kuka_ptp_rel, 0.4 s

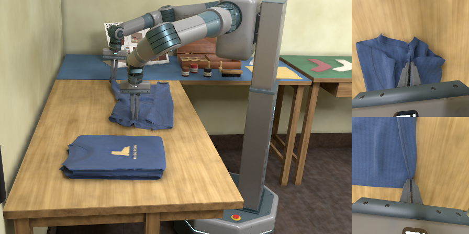R joints 80 6 -98 65 83 -74 -55, 700 28 47, 6 3 -100, 89 45 6, 4. L joints 84 77 -116 126 68 -65 -9, 395 428 19, 0 0 -100, 90 44 0, 5. Torso joints 744. Base. Camera -289 2004 710, 28 -89 -37, -95 -32 5

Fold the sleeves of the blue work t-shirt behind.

R: PTP_REL {A1 0.02, A2 0.05, A3 0.00, A4 0.11, A5 -0.02, A6 0.01, A7 0.06}
R: GRIP(6.1)
L: PTP_REL {A1 0.07, A2 0.79, A3 0.17, A4 1.50, A5 -0.36, A6 -0.52, A7 0.57}
L: GRIP(47.5)
